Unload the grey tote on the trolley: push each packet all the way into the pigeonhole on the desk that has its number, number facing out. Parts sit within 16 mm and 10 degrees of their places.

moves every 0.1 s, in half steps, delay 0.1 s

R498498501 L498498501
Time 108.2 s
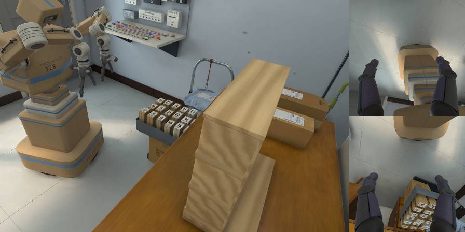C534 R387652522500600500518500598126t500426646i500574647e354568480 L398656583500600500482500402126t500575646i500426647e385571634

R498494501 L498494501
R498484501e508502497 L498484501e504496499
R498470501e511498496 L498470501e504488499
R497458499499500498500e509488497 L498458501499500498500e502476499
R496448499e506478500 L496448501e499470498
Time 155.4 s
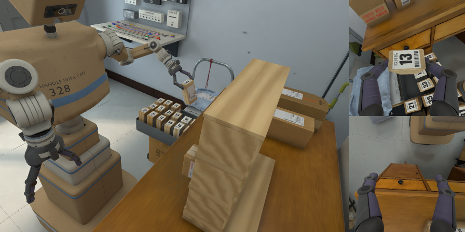C534 R430624343500600500549500587126t500426646i500574647e384546318 L532636531569552449431527433065t500541646i500459646e434614565

L486450427504526469500
L487452424504526469500
L488452422502526470500
L491452418502528470500
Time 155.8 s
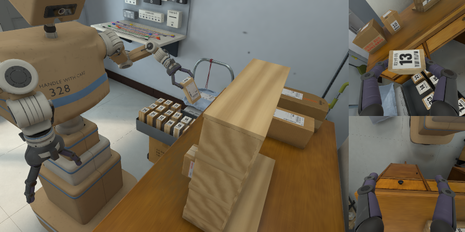C534 R430624343500600500549500587126t500426646i500574647e384546318 L530626515569539439428545448065t500541646i500459646e432618562

L493454416502528470500
L494454413502526468500
L493454411500526468500
L493452410500526468500
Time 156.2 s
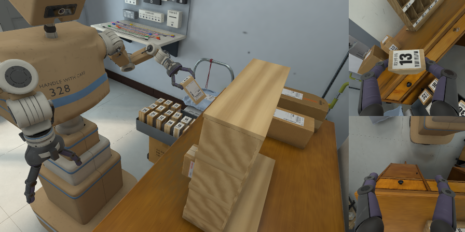C534 R430624343500600500549500587126t500426646i500574647e384546318 L529616497563526427431561462065t500541646i500459646e437621559

L493452410500526470500
L492452408500524470500
L491452404500524468500
L489450405501524466500
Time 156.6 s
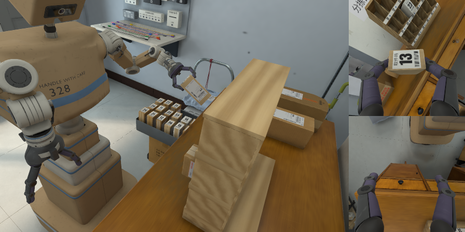C534 R430624343500600500549500587126t500426646i500574647e384546318 L527606475552512415441577475065t500541646i500459646e448624554

L486448403501522466500
L484448402502520468500
L479448401504520467500
L476448405504518467500
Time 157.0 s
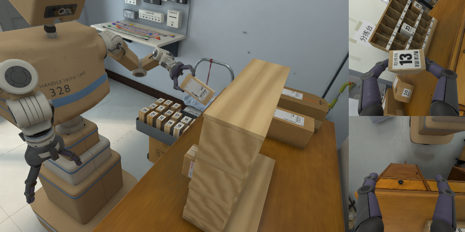C534 R430624343500600500549500587126t500426646i500574647e384546318 L525597457542504409456588483065t500541646i500459646e458624550

L474446405504514467500
L474444403504512469500
L472444406505512471500
L473442408506510475500
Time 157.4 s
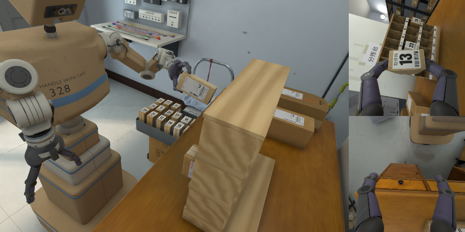C534 R430624343500600500549500587126t500426646i500574647e384546318 L519585435532498405477597490065t500541646i500459646e476622537

L470438407507508477500
L472438410507506478500
L472438417508504480500
L472440423509502482500
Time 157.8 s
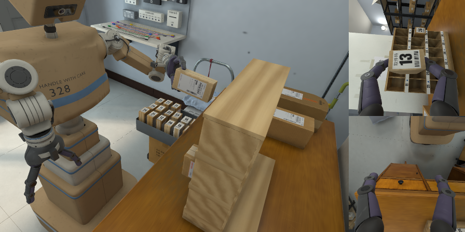C534 R430624343500600500549500587126t500426646i500574647e384546318 L514574418527498404491600496065t500541646i500459646e487616524

L473448439506500487500
L478458455505500490500
L488476477
hold
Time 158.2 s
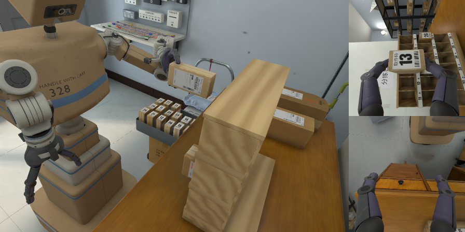C534 R430624343500600500549500587126t500426646i500574647e384546318 L509565406526500404500600500065t500541646i500459646e496607509

hold
L499496503
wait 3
L499498504
hold
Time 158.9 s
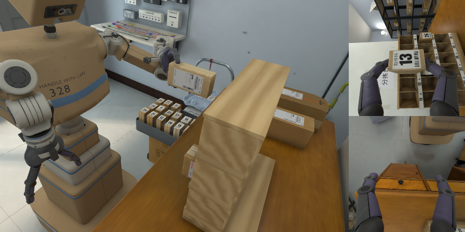C534 R430624343500600500549500587126t500426646i500574647e384546318 L509565406526500404500600500065t500541646i500459646e497606508

hold
hold
L516496490
L535494480499500498500
